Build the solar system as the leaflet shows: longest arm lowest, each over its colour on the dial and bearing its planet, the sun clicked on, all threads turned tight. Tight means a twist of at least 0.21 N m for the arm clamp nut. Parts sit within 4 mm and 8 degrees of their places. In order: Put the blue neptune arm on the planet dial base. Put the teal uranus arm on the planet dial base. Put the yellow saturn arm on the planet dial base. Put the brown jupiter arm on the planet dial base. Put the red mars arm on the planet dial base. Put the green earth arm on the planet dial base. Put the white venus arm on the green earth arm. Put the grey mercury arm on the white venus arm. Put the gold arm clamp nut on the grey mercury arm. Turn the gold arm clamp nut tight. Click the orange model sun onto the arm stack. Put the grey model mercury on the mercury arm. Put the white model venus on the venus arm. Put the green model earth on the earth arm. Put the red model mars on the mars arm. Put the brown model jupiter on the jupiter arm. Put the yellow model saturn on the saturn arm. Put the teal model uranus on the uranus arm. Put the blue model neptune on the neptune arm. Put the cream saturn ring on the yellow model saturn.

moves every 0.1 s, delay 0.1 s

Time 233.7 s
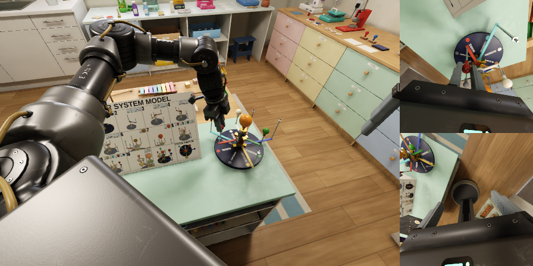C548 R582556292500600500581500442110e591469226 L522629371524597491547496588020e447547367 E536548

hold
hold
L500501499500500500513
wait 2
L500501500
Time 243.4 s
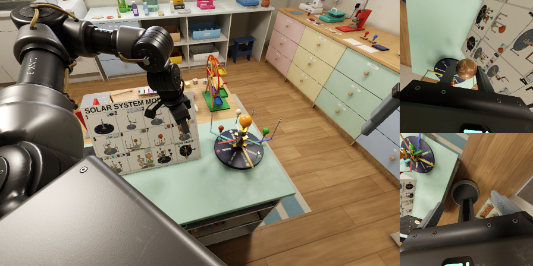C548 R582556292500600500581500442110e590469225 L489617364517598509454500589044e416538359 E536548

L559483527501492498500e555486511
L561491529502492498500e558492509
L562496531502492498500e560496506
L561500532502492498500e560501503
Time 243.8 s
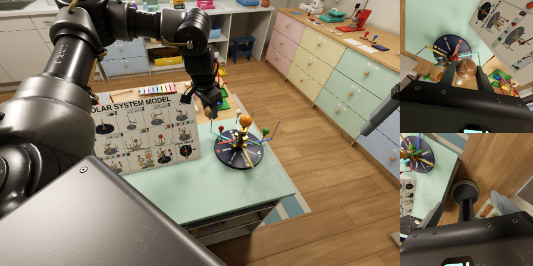C548 R582556292500600500581500442110e590469225 L514611376518598512444500583044e439530364 E536548

L561502533502492498500e562502499
L560506534502492498500
L558509535502492499500
L556513534502492499500
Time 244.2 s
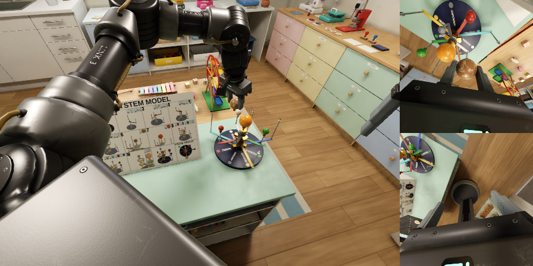C548 R582556292500600500581500442110e590469226 L539612390518597516435500576044e465531364 E536548

L553514532502492499500
L542515526501494499500
L530514519501496499500
L516511512
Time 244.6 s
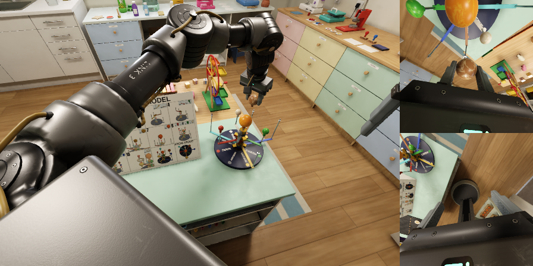C548 R582556292500600500581500442110e590469225 L558617401517597518427500569044e493539356 E536548

L506508506501499500500
hold
hold
hold
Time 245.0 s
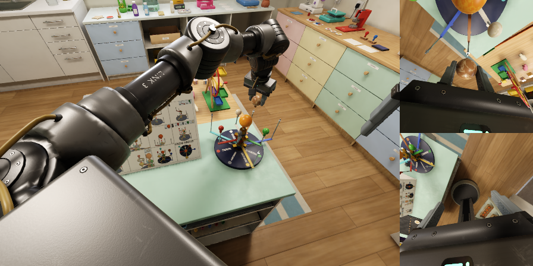C548 R582556292500600500581500442110e590469225 L562620404518597519426500568044e502543352 E536548

hold
L500501500
hold
L499502500
L499504500
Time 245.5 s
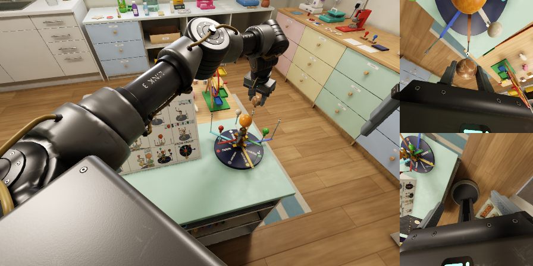C548 R582556292500600500581500442110e590469226 L562620404517597519426500568044e502544352 E536548

L499505500
L500505500
L500505500
L500505500
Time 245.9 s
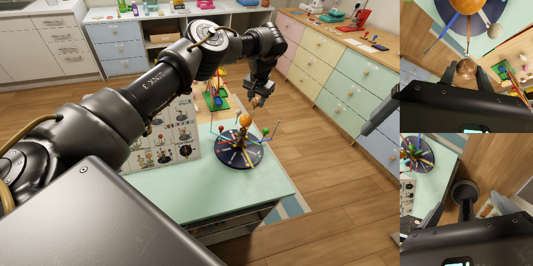C548 R582556292500600500581500442110e590469225 L561622404517597519426500568044e502545352 E536548

L500505500
L500505500
L500506499
L500506500
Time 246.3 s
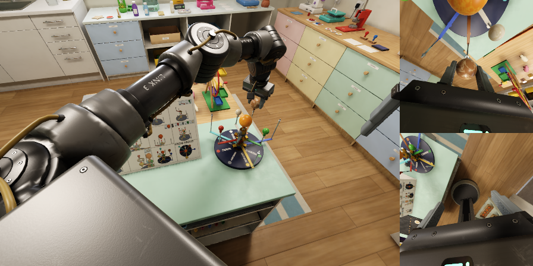C548 R582556292500600500581500442110e590469226 L562624404517597519426500568044e502546352 E536548

L500506500
L500504500
L500503500
hold
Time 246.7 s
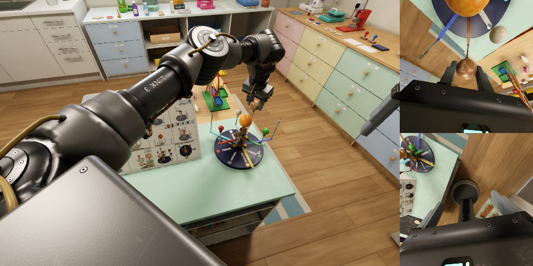C548 R582556292500600500581500442110e590469226 L562627404517597519426500568044e502548352 E536548

hold
hold
L500500501
hold
hold
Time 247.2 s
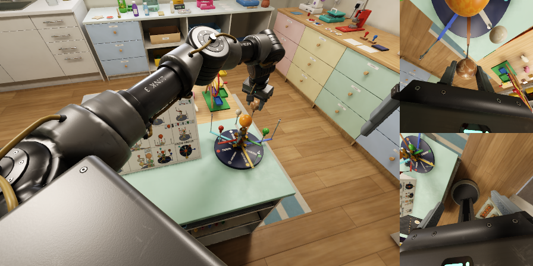C548 R582556292500600500581500442110e590469226 L562627404518597519426500568044e502548352 E536548

hold
L500500500
hold
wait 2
L500500500500500500513
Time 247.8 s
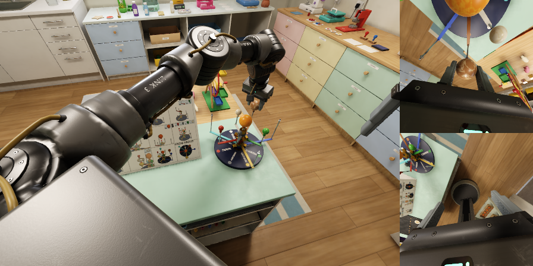C548 R582556292500600500581500442110e590469226 L562627404517597519426500568044e502548352 E536548

hold
hold
hold
L500499500
L500496499
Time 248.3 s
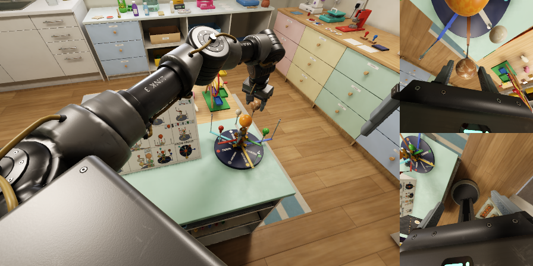C548 R582556292500600500581500442110e590469225 L562627404517597519426500568057e502548352 E536548

L499491499
L495481497
L489474494500501500500
L478472487500503500500
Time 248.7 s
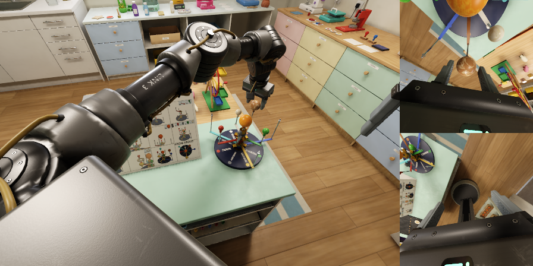C548 R582556292500600500581500442110e590469225 L561623403517597519426500568057e500545353 E536548

L466475479500505500500
L452483472499506500500e433480523
L444491467499507501500e428487519
L438496464498508501500e429492514
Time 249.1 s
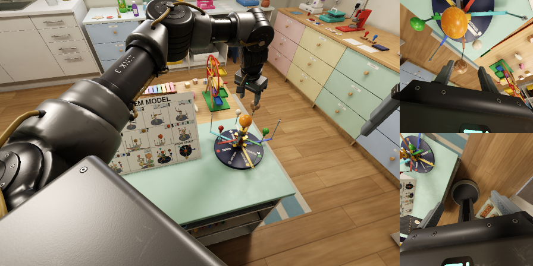C548 R582556292500600500581500442110e590469226 L548613396519596519431500572057e479536361 E536548

L438497464498508501500e433489507
L437497465498508502500e436486501
L437498465498508502497e439492497
L436501466497508502500e438501495
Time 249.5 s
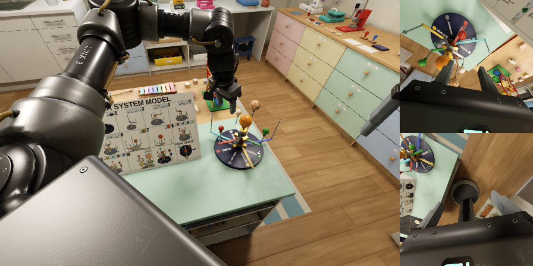C548 R582556292500600500581500442110e590469225 L523611381519597516439499579057e451531365 E536548

L436506468497508503500e440507493
L438514471498508503500e444510490
L439521473498507502500
L440528474498507502500
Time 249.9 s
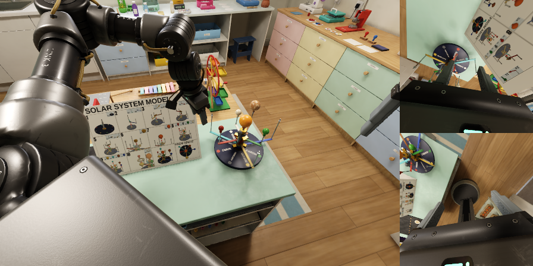C548 R582556292500600500581500442110e590469226 L498613368518598512448499586054e427533362 E536548

L442532476498507502500
L442533477498507502500
L440533478499507502500
L439530479499507502500
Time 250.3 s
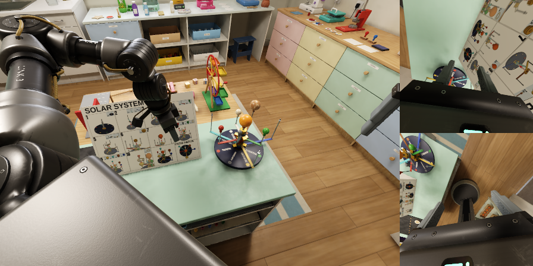C548 R582556292500600500581500442110e590469225 L473625358517598508457500590054e403543354 E536548

L439525479500507501500
L437518479500507501500
L435513479500507500500
L435507479499508500500e452514428
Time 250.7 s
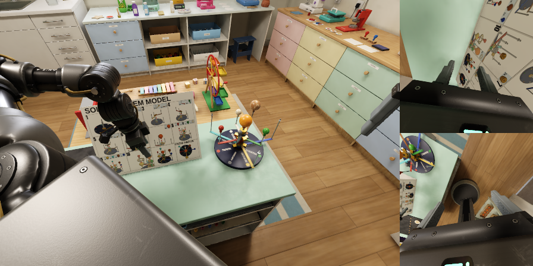C548 R582556292500600500581500442110e590469225 L448636350516598506467500594054e379554334 E536548

L434504477500508500500e459498425
L435501476500508500500e468486427
L435499474500508500500e476482427
Re499500500 L436499473501508499500e483478430
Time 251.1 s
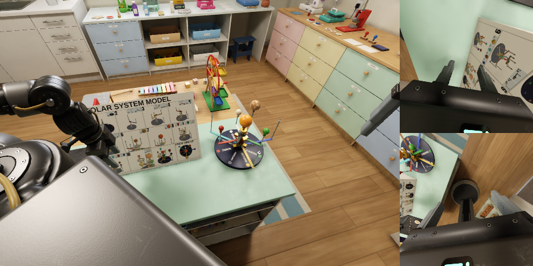C548 R582556292500600500581500442110e590469225 L421639340518598504477500597054e362555303 E536548

L436499471501508499500e490481434
L438500469500507498500
L439501467500507498500
L440501465500508499500e501488452
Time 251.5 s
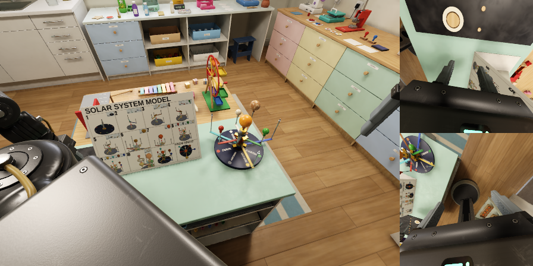C548 R582556292500600500581500442110e590469226 L394638328520598502488500599054e356548276 E536548

L441502463500508499500e504491463
L441504461500508499500
L443507461500508499500
L444510460500508499500
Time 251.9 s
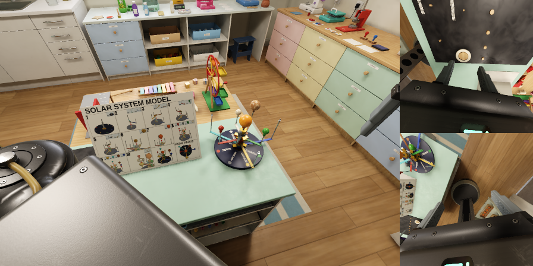C548 R582556292500600500581500442110e590469226 L369639313523597500499500600054e358543259 E536548

L445511459500508499500
L445511458500508499500
L447512458500508499500e499503504
L449513459500507500500e497509509
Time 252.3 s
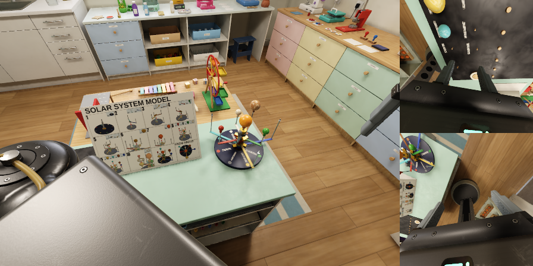C548 R582556292500600500581500442110e590469225 L346643296525597498510500599054e358540256 E536548

L454513462500507500500e496515511
L464513470499506500500e496517514
L476513479499504501500
L487510489
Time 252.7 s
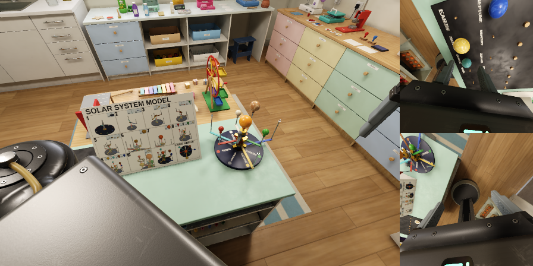C548 R582556292500600500581500442110e590469226 L327649280526596495520499598054e357546261 E536548

L495507495
L499504499500501500500
hold
hold
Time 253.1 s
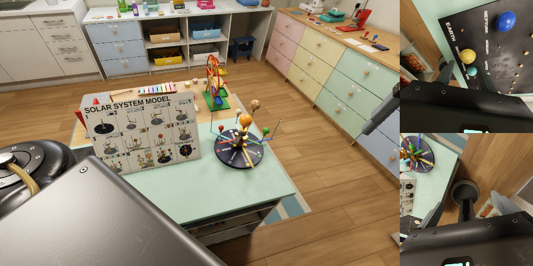C548 R582555292500600500581500442110e590468225 L324651277525597494522500598054e357549263 E536548

hold
hold
L500504500
L501508500
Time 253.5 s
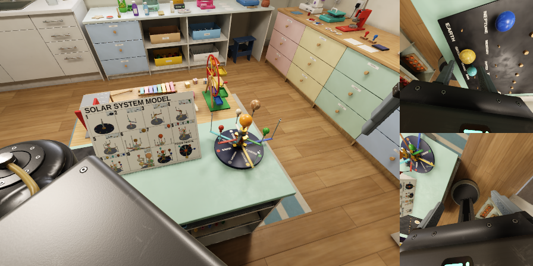C548 R582555292500600500581500442110e590468225 L324651277525597494522500598054e357549263 E536548

L501514501
L500518501
L500519500
L500517500
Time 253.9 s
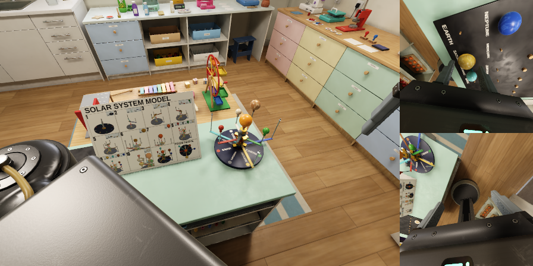C548 R582555292500600500581500442110e590469225 L324658277525597494522500598054e357553264 E536548

L500513500
L500508500
L500504500
hold
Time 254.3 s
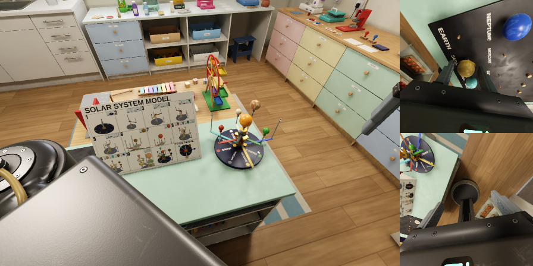C548 R582555292500600500581500442110e590468225 L324662277525597494522500598054e357558265 E536548

hold
L500499500500500500478
hold
hold
hold
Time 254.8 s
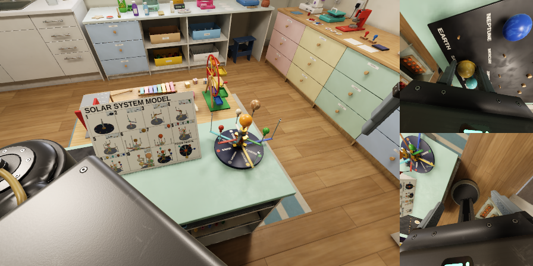C548 R582555292500600500581500442110e590468225 L324663277525597494522500598043e357558266 E536548

hold
hold
L501497500
L501493500
L502486501
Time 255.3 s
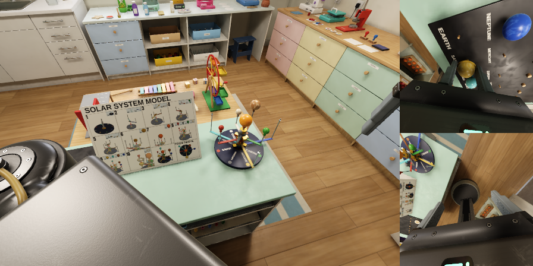C548 R582555292500600500581500442110e590469225 L324662277525597494522500598042e357558265 E536548

L505480504
L514477511
L523477519
L535478529
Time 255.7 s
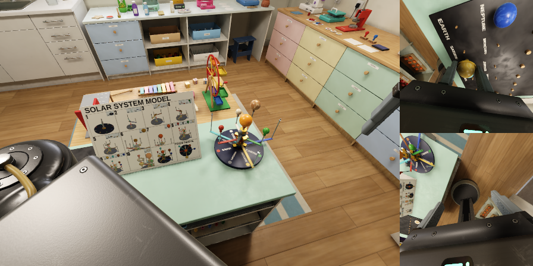C548 R582555292500600500581500442110e590468225 L328654281525597494522500598042e357551262 E536548

L544480536500499500500
L550482540e502491491
L552482541501500500500
L553483541501500501500
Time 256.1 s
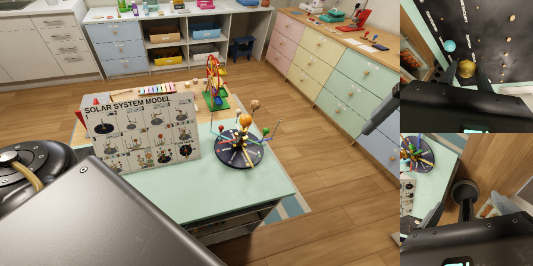C548 R582556292500600500581500442110e590469225 L346646296524597494521500598042e358543258 E536548

L554484540
L556486540501500501500
L556489538e497506522
L557493537500500501500e496511529
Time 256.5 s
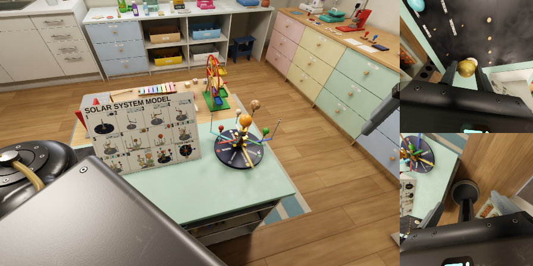C548 R582556292500600500581500442110e590469225 L368639312521598495522500598042e358542261 E536548

L559496537501500501500
L560498534
L561499533501500501500
L561500532e507512558
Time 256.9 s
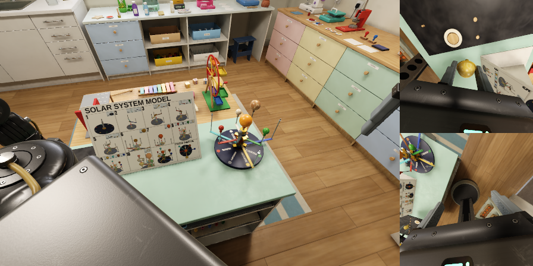C548 R582556292500600500581500442110e590469225 L393638327520598496522500598042e357546276 E536548

L563500530500500501500e510513563
L563500528500500501500e517510567
L564500526500500501500e524508570
L565499523e531509568
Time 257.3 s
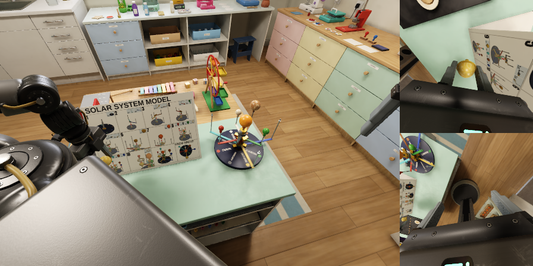C548 R582556292500600500581500442110e590469225 L419638339518598496522500598042e361550302 E536548

L566498521
L566495519501500500500
L566491516
L565484513
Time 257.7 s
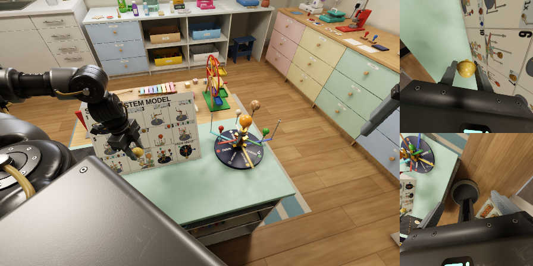C548 R582556292500600500581500442110e590469225 L446637348517599497522499598042e376554330 E536548

L564478511500500499500
L563473508e554490542
L563471505500500498500e556478536
L564472503500500498500e559466531
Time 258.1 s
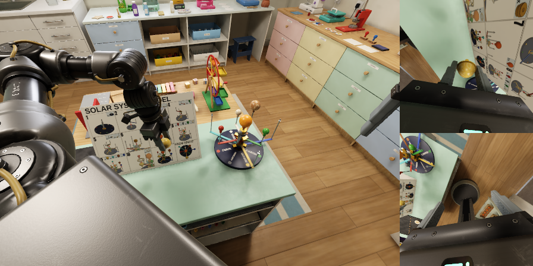C548 R582556292500600500581500442110e590469225 L472628352518598497522499598042e398553351 E536548

L564476502499500498500e558469526
L566483500500500498500e561478522
L568490498500500497500e563489518
L568497496500500497500e564495513
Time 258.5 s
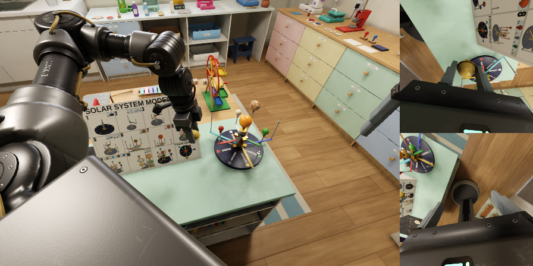C548 R582556292500600500581500442110e590469226 L499619353521598497522499598042e423541363 E536548

L569499494500500497500e564496509
L569500492500500497500
L569500490
L567501489500500498500
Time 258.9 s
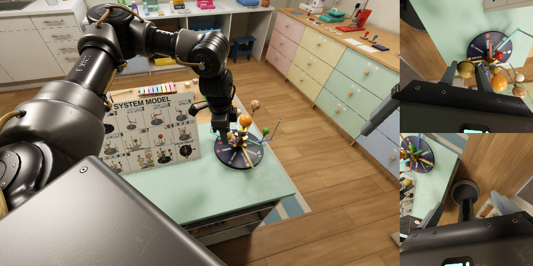C548 R582556292500600500581500442110e590469225 L528618350524597496521499598042e450539366 E536548

L562502490
L550504491
L536506493
L521506496e519502495
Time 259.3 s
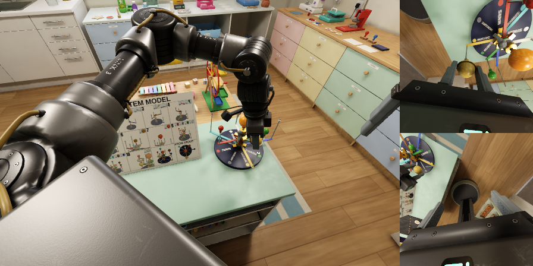C548 R582556292500600500581500442110e590469226 L551620346525597496521499598042e474541364 E536548

L509505499
L502503500500500499500
hold
hold
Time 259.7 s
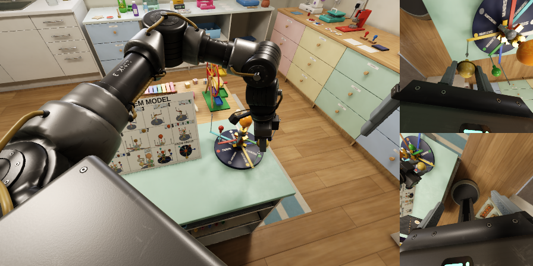C548 R582556292500600500581500442110e590469226 L555622346526597496521499598042e480542362 E536548

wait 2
L499501500
L499503500
L499505500
L500505500
